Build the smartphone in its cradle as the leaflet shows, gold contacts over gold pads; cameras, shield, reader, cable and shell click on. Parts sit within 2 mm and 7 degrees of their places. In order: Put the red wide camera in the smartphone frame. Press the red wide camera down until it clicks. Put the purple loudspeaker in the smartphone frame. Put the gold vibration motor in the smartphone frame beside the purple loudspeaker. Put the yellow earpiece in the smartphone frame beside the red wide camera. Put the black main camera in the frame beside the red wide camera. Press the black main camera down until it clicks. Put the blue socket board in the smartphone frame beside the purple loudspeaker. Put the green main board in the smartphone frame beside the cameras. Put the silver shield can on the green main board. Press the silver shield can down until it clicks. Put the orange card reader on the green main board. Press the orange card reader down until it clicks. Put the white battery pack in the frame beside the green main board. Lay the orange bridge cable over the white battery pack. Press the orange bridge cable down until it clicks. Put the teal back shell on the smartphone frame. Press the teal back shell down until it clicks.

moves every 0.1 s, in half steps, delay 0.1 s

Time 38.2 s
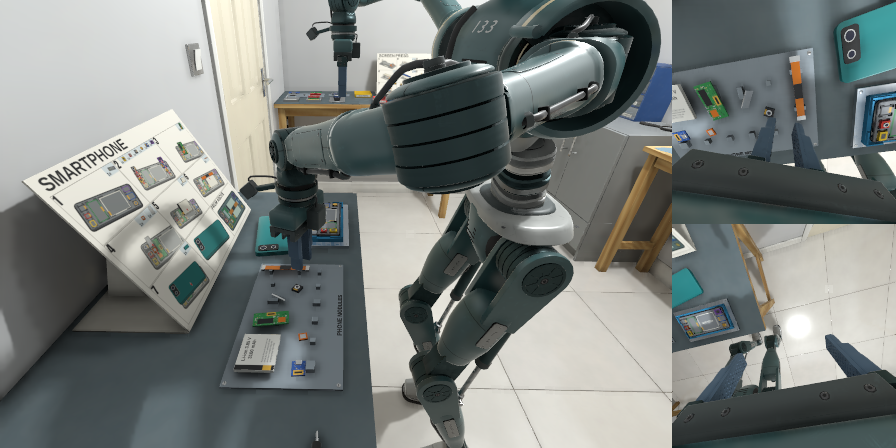C530 R508540498500600500503500600110e565471544 L486597370501600500543499590024e525517312

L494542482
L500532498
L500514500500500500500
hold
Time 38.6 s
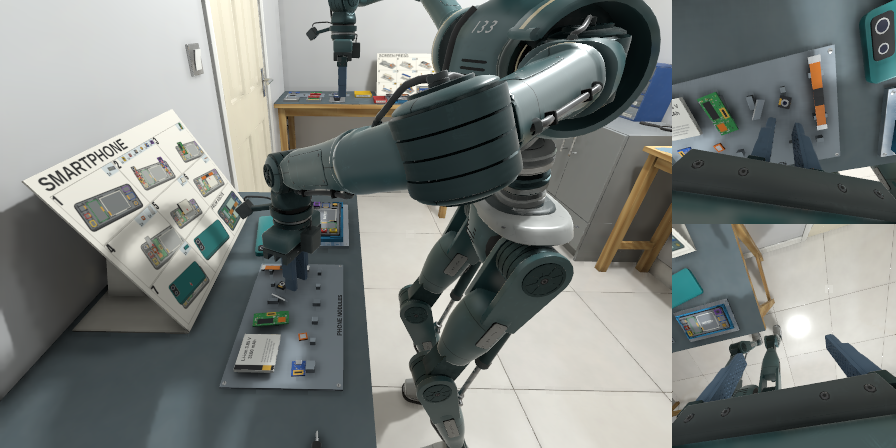C530 R508540498500600500503500600110e565471544 L485603368501600500545500589024e525519312

hold
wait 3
L500476500
L498450502
L491432504
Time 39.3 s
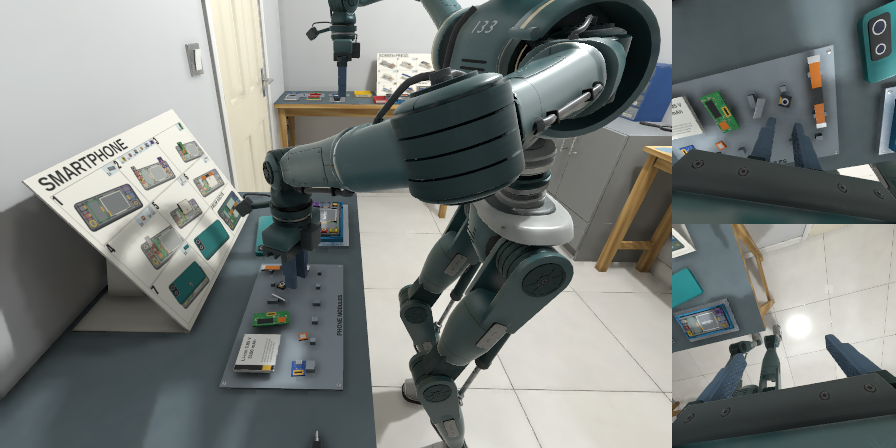C530 R508540498500600500503500600110e565471544 L485598368501600500545500589024e526517311

L486430509
L474424515
L463416519
L458412522e478458524
